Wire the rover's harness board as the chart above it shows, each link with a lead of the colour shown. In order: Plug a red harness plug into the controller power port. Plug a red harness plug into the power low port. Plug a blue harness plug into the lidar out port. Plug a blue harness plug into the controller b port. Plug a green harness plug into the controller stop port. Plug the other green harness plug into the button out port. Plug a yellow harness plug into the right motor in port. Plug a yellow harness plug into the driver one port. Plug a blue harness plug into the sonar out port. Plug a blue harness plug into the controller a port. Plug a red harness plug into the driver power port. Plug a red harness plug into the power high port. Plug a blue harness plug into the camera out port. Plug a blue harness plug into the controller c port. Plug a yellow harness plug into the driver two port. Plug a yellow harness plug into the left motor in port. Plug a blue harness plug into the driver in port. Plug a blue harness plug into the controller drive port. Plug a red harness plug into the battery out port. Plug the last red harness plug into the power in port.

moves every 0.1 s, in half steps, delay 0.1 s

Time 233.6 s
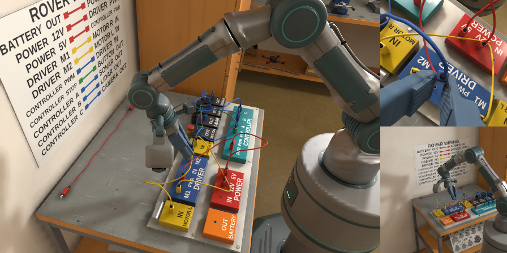C540 R507651399547588502509497400011e558546397

R463540495501504502500
R461560496502504499500
R472558497
R486542498500502500500
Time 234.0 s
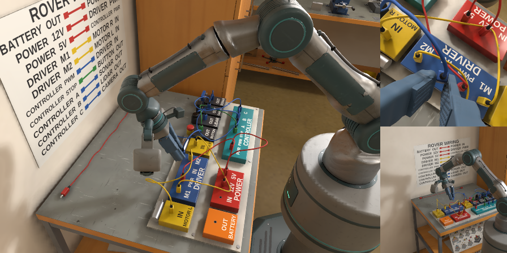C540 R500659399548588501506498400011e551554397

R497520499500500500500
hold
hold
hold
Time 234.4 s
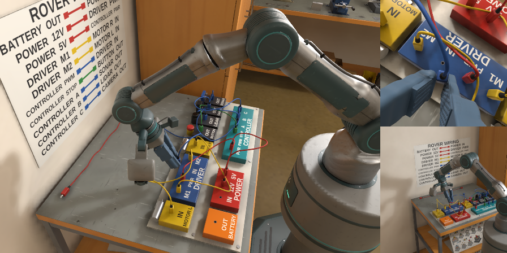C540 R498665398549587502506498400011e548559397

hold
R503506503
R504514505
R510512502
R516502502
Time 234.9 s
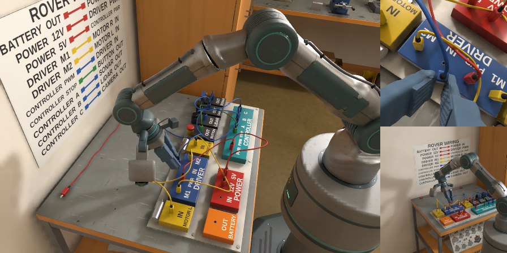C540 R499667399549587501506498400011e547560397

R518496501
R518496501
R518498501
R519498503
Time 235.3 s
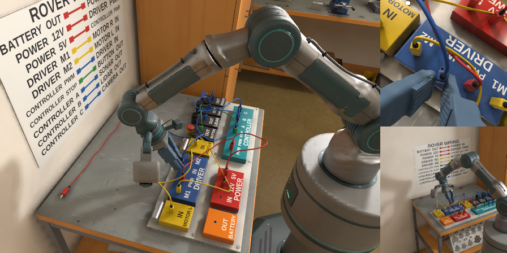C540 R501667399548587501506498400011e549558397

R519496503
R516496502
R511496500
hold
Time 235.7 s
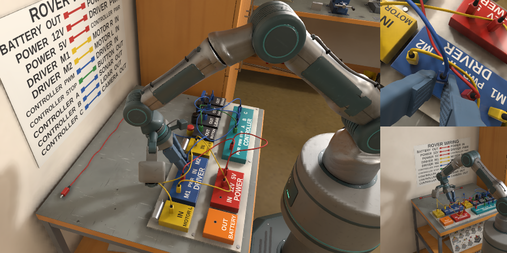C540 R505667399548587501506498400011e551555397

R503498501
hold
hold
R503500501
R503504501
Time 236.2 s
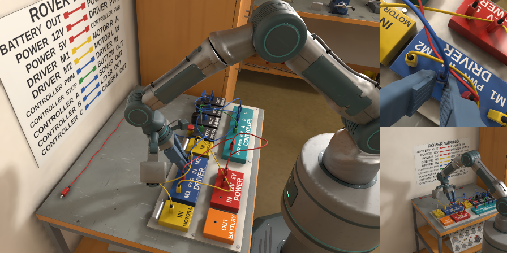C540 R505667399549587501506498400011e551555397

R503506501
R503506501501500502500
R500506500500500511500
R501506502499500518500
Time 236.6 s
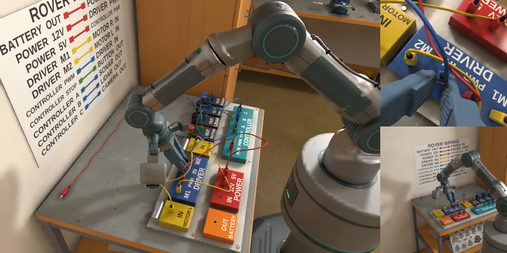C540 R505669399548588502506499400011e550555397

R498506501498500525500
R496504502499502527500
R494504501498502529500
R492506501498500534500
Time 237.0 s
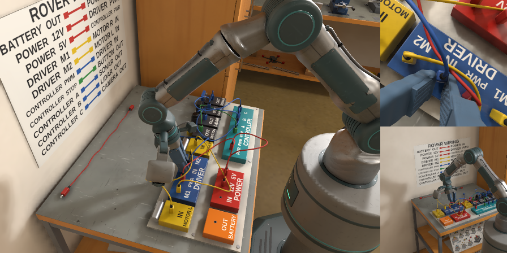C540 R505669398530595500505499400012e558547397

R495508502498500534500
R495508502497500532500
R495508502498500529500
R497508503500500529500
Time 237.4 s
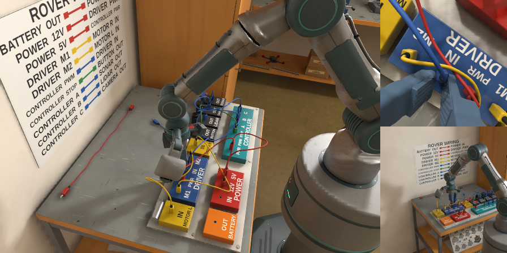C540 R504669398509600499506498400012e565539398

R499512503500500520500
R499516503
R501520502
R502522504
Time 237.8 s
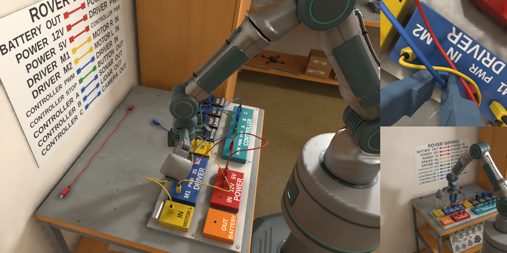C540 R503670398501600499505499400011e568537398

hold
R503496501500500500500
R503496501500500500500
hold
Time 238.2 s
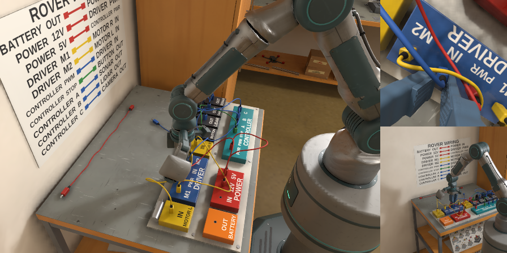C540 R503671398502600499505499400011e567538398

hold
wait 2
R503506503499500503500
R503514503
R503516503
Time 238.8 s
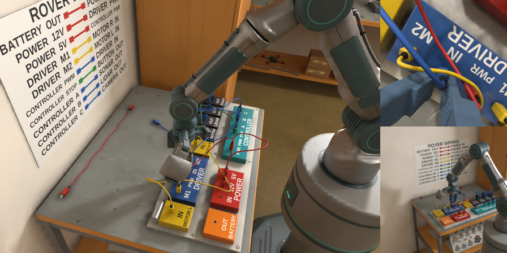C540 R503671398500600498505498400011e567537398

hold
R503510503
R503504503501498502510
R503502503501498502509
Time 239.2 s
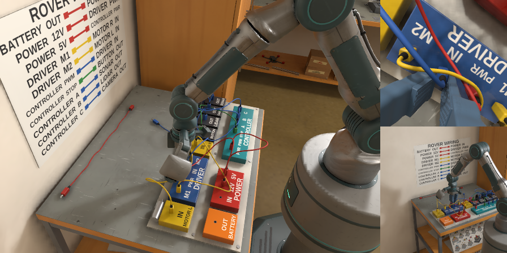C540 R503671398501600499506499400011e567537398

R503500503
R496492500
R488480497501500502505
R479458496502502505500
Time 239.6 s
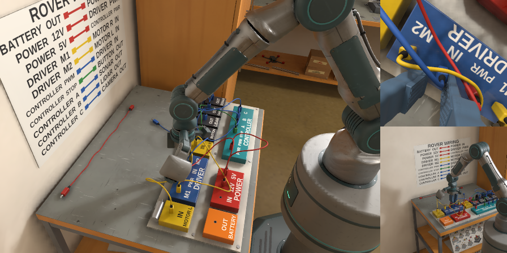C540 R502669398500600499506499400021e568537398

R472440501508506512500
R463420510515516519500
R452406521523526523500
R449404538528534525500
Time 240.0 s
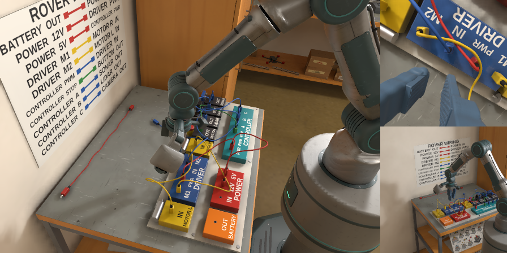C540 R495656399490599507497507400021e573533396

R450416555530540528500
R457434576531546530500
R464450591531550530500
R470468599529550531500
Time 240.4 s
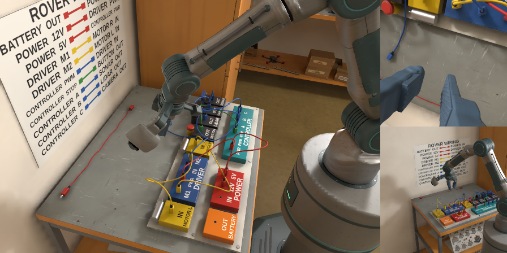C540 R485640412478592533464524410026e579529394

R477482605530548533500
R483494608530546537500
R487504609530544537500
R488520606529540540500
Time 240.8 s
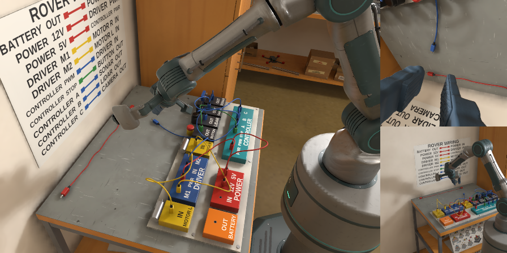C540 R480637437474574562426526438026e573533397

R486538602527536541500
R490562590522528540500
R493582578519520538500
R496598554514512531500
